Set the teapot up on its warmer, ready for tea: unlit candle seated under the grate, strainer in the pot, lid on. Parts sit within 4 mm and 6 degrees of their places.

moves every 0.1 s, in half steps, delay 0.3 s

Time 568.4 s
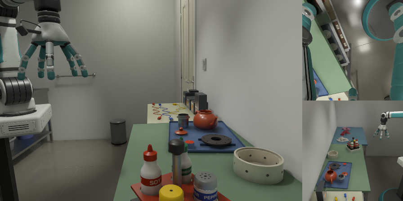C510 R427503408500600500469500595158t500410647i585472647m553573647r447573647l415472647e350432474

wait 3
Re501488498
Re502478499
R500502500e502474499
Re502472499
Re503468497
Re503464497
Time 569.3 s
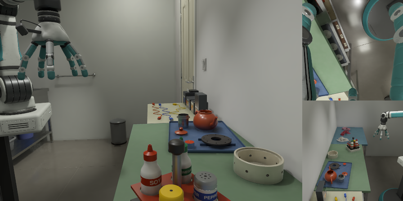C510 R427503408500600500469500595158t500410647i585472647m553573647r447573647l415472647e350430474

Re505462495
Re505460495
Re506460493
Re508460494
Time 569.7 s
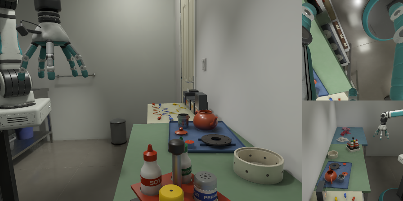C510 R427503408500600500469500595158t500410647i585472647m553573647r447573647l415472647e351423473

Re508460494
Re508460494
Re508460492
Re508462492
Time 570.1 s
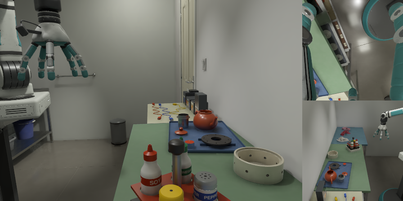C510 R427503408500600500469500595158t500410647i585472647m553573647r447573647l415472647e352414472

Re508466492
R498498499e508472494
Re505478495
Re505482497
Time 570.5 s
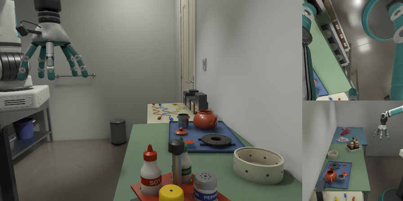C510 R427503408500600500469500595158t500410647i585472647m553573647r447573647l415472647e354405470

hold
Re502492499
hold
R500496500
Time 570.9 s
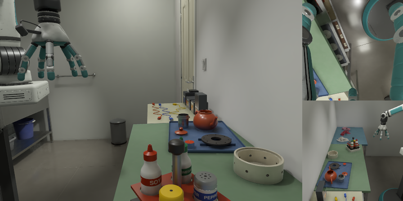C510 R427503408500600500469500595158t500410647i585472647m553573647r447573647l415472647e356400469

hold
hold
hold
B501499500
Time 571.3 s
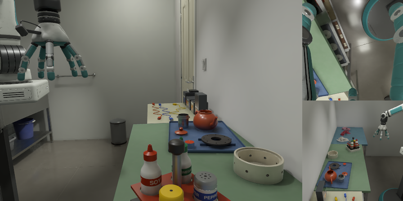C510 R427503408500600500469500595158t500410647i585472647m553573647r447573647l415472647e356399469

B506493500
B513484500
B520474500
B527465500
B532459500
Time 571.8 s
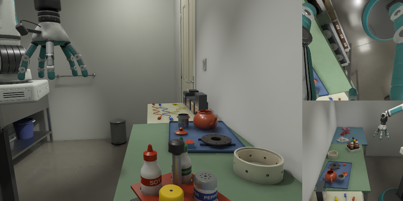C510 R427503408500600500469500595158t500410647i585472647m553573647r447573647l415472647e357399468

B536455500
B538452500
B538451501
B538452501
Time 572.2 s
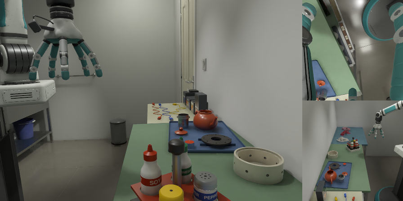C510 R443503397500600500469500595158t500410647i585472647m553573647r447573647l415472647e373399457

B536454500
B532458500
B527465500
B522473500
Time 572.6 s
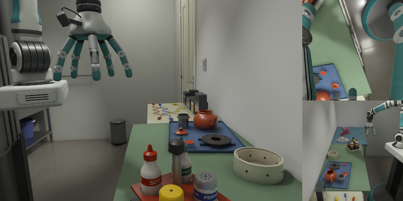C510 R466503382500600500469500595158t500410647i585472647m553573647r447573647l415472647e395399442

B515482500
B507491500
hold
hold
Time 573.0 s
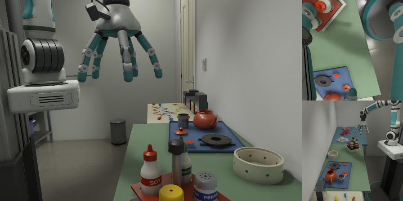C510 R484503370500600500469500595158t500410647i585472647m553573647r447573647l415472647e412399431

hold
hold
hold
hold
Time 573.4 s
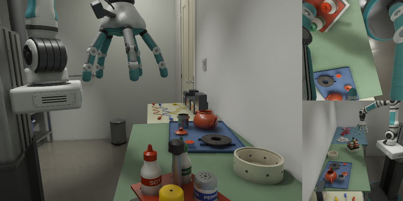C510 R485503369500600500469500595158t500410647i585472647m553573647r447573647l415472647e414399430

hold
R499500502
R506506510t500504500i496501500m498497500r502497500l504501500
R513514522t500507500i493502500m496494500r504494500l507502500
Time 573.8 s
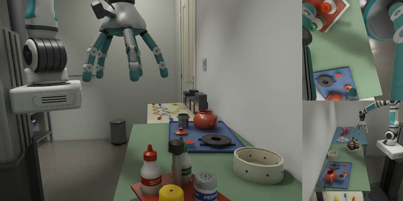C510 R485503369500600500469500595158t500410647i585472647m553573647r447573647l415472647e415399429

R523526537t500510500i491503500m494492500r506492500l509503500
R532536550t500510500i491503500m494492500r506492500l509503500
R541546563t500509500i490503500m494492500r506492500l510503500
R547552573t500506500i490504500m494491500r506491500l510504500
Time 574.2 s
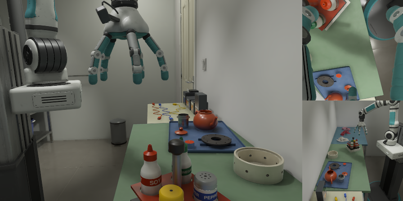C510 R488505372500600500469500595152t500416647i580474647m550568647r450568647l420474647e415399429

R548554575t500505500i490504500m494491500r506491500l510504500
R548554575t500505500i490503500m494491500r506491500l510504500
R546556575t500506500i490503500m493491500r507491500l510503500
R546556575t500507500i489503500m493491500r507491500l511503500
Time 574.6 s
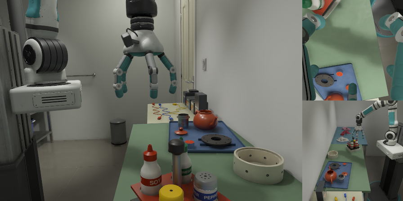C510 R497516387499600500469500595128t500427647i568478647m542558647r458558647l432478647e420399428

R547554573t500508500i489503500m493491500r507491500l511503500
R549554573t500509500i489504500m493491500r507491500l511503500
R549556573t500509500i490504500m494492500r506492500l510503500
R547556573t500509500i495502500m497496500r503496500l505502500
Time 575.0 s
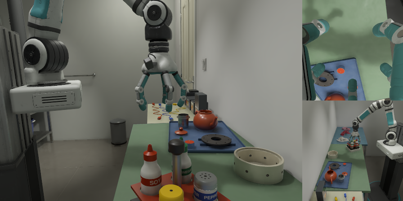C510 R508529404499600500469500595105t500434647i556482647m534547647r466547647l444482647e431402428

R545556572t500509500i496501500m498497500r502497500l504502500
R545556572t500510500
R547556573t500505500
R545556570i497501499m498498499r502498499l503501499
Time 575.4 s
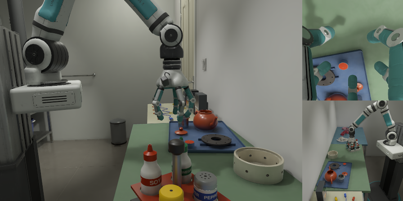C510 R519542421499600500469500595085t500445647i546485647m528539647r472539647l454485647e445407430

R543558570t500502500i499500500m499499500r501499500l501500500
R542558567
R538556560
R530548550
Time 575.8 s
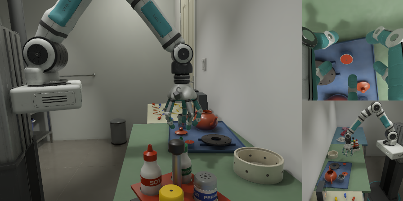C510 R529555437499600500469500595077t500452647i543486647m527537647r473537647l457486647e460415435

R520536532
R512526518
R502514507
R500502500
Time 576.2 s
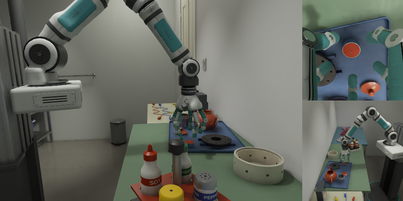C510 R537567450499600500469500595076t500454647i544486647m527537647r473537647l456486647e471425442

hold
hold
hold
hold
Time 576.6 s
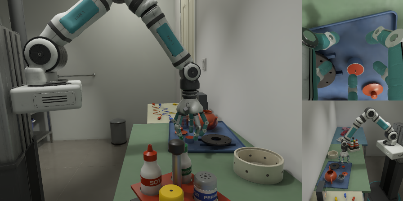C510 R538570451500600500469500595076t500454647i544486647m527537647r473537647l456486647e474428443

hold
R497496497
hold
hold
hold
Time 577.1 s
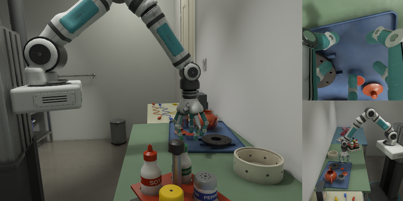C510 R538570451500600500469500595076t500454647i544486647m527537647r473537647l456486647e474428443

R500496508
R503494521
R505490536
R508488548
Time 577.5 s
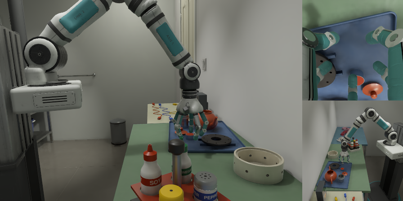C510 R538569451500600500469500595076t500454647i544486647m527537647r473537647l456486647e474428443

R511490561
R513494568
R512502563
R511508551
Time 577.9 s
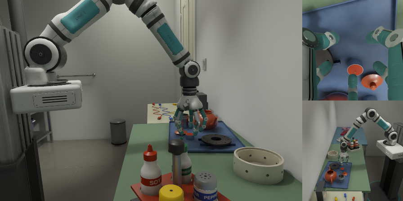C510 R540568460500600500469500595076t500454647i544486647m527537647r473537647l456486647e473428447

R506514531
R503514513
R499510504
hold
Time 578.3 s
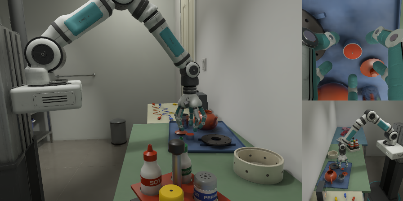C510 R543569474500600500469500595076t500454647i544486647m527537647r473537647l456486647e475432454

hold
hold
R499510498t500505500i496502500m498496500r502496500l504501500
R499522498t500508500i493503500m496494500r504494500l507502500
R499528498t500511500i490503500m494491500r506491500l510503500
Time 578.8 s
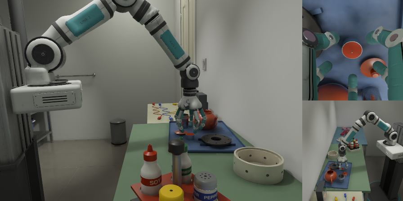C510 R543571475500600500469500595076t500454647i544486647m527537647r473537647l456486647e476434455

R501528498t500511500i489503500m493491500r507491500l511504500
R501520498t500511500i489504500m493490500r507490500l512504500
R499512498t500506499i488504499m493490499r507490499l512504499
R499504498t500506499i494502499m496495499r504495499l506502499
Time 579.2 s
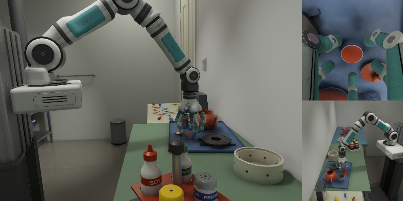C510 R543575475500600500469500595062t500462647i538488647m523532647r477532647l462488647e478436456

Rt500502499i498500499m499499499r501499499
Rt500505499i495501498m497496498r503496498l505501498
Rt500508497i490503495m493491495r507491495l511503495
Rt500511495i485505493m491487493r509488493l515505493
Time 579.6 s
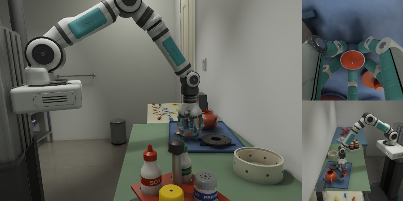C510 R543579475500600500469500595038t500472646i526492647m516522647r484522647l474492647e479438456

hold
R499496498
R499484498t500509496
R502472492i487505494
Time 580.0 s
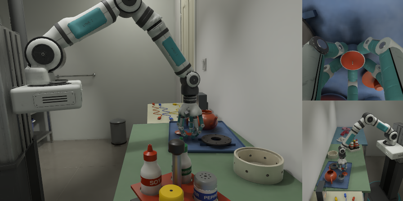C510 R543579475500600500469500595035t500474646i525492646m515521646r485520646l476492646e479438456

R511460474
R521456452
R533456432
R539462417
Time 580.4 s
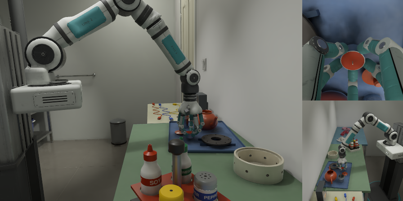C510 R543576474500600500469500595035t500475646i524492646m515520646r485521646l476493646e478437455

R543468410
R543474410
R543478410
R543482408
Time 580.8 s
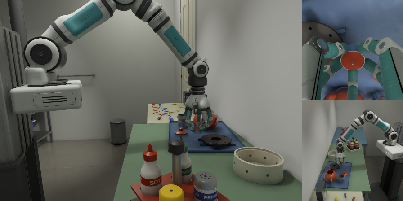C510 R550567460500600500469500595035t500475646i524492646m515520646r485521646l476493646e477434447

R543484408
R545486409
R545490409
R545492409
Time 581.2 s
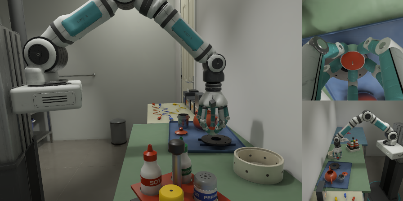C510 R560562440500600500469500595035t500475646i524492646m515520646r485521646l476493646e480436438

R543494410
R542496412
R538502419
R533506432
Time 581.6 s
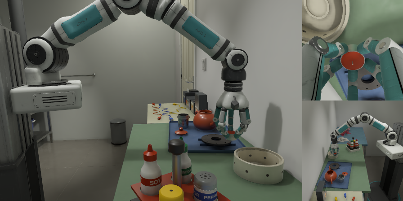C510 R571560420500600500469499595035t500475646i524492646m515520646r485521646l476493646e485443428

R523510454
R511512474
R503508490
Ri488505494m491489494l513503494
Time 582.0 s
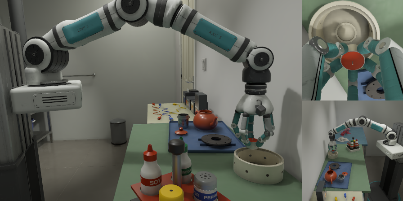C510 R580561402499600500469499595034t500475646i524492646m515520646r485521646l476493646e489455420

hold
hold
hold
hold
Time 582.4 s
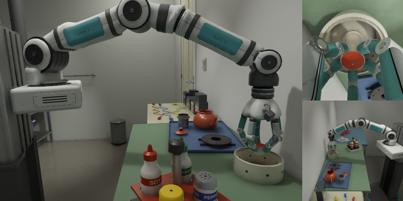C510 R582563399500600500469500595034t500475646i524492646m515521646r485520646l476492646e490459418

R498496501
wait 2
R498498501
hold
R498500501
R496510501
R495520503
R498532501
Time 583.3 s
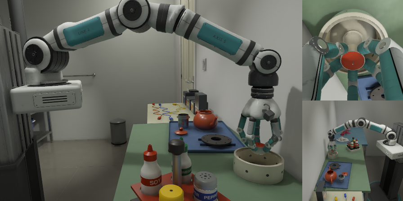C510 R582563399500600500469500595034t500475646i524492646m515521646r485520646l476492646e490459418

R498538501
R498538499
R498536499
R498530501
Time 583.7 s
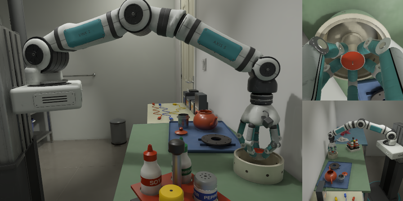C510 R582569399500600500469500595034t500475646i524492646m515521646r485520646l476492646e491462418

R498524501
R498514501
R496506499
R498500499
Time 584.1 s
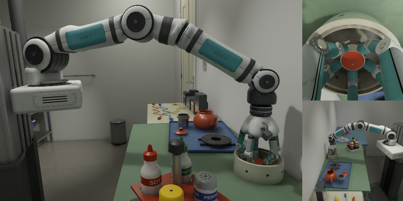C510 R582577399500600500469500595034t500475646i524492646m515521646r485520646l476492646e492467418

hold
hold
Rt500507497i491504496m494491495r506492496l510503495
Rt500502499i497501499m498497499r502497499l503501499
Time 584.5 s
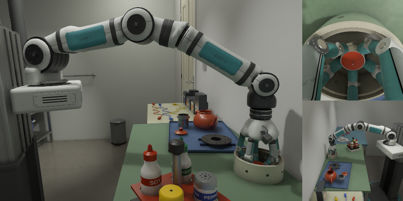C510 R582578399500600500469500595034t500475646i524492646m515521646r485520646l476492646e493469418

Rt500499500i501500500m500501500r500501500l499500500
hold
Rt500499500m500501500r500501500
Rt500499500i501500500r499500500l499500500
Rt500497500i503499500m502502500r498502500l497499500
Rm502503500r498503500l496498500
Ri504499500
Rm503503500r497503500l495498500
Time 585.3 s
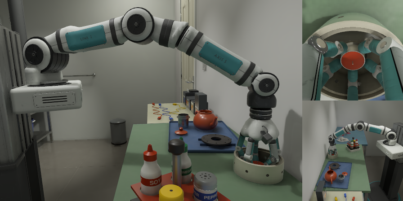C510 R582578399500600500469500595039t500473646i526492646m516522646r484522646l474492646e493469418

R498496501i505498501r497504500
R498486501i506498501m503504500l494497501
R498472501l494497502
R498452501i505498501l495498502
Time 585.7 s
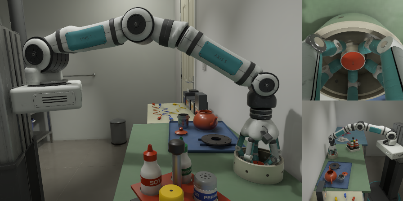C510 R582578399500600500469500595041t500470646i526492645m516523646r484522645l475492645e493469418

R493436502i500500501m500500501r500500501l499500500
R478426511t500499500l501501500
R459430520t500498500l501501500
R447454527i499500500
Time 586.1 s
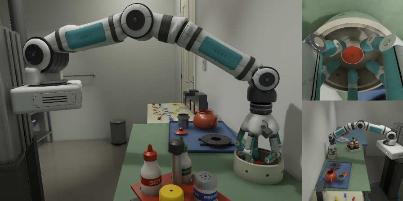C510 R582573399500600500469500595047t500470646i531490646m519526646r481526645l469489646e492465418

R445484529
R462506519
R483516510
R493514502
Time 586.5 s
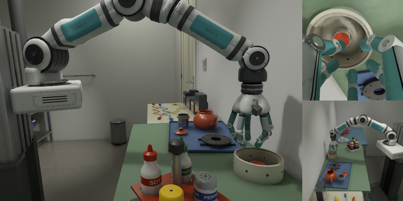C510 R574559403500600500469500595047t500468646i530490647m519526646r482526646l470490646e486448420

hold
hold
hold
R498498501t500497501i504499501m502502501r498503501l496498502
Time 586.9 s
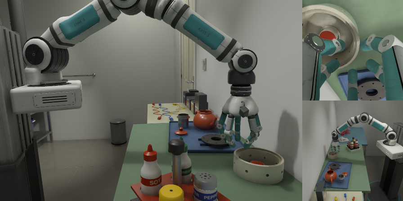C510 R569562406500600500469500595047t500468646i530490647m519526646r482526646l470490646e484444421

Rt500483505i517495504m510514504r490514504l483494504
Rt500467506i555482499m520528505r480528505l445482499
Rt500453501i565479491m529540500r472539501l435479490
Rt500460496i555482484m523532497r477531497l445482484
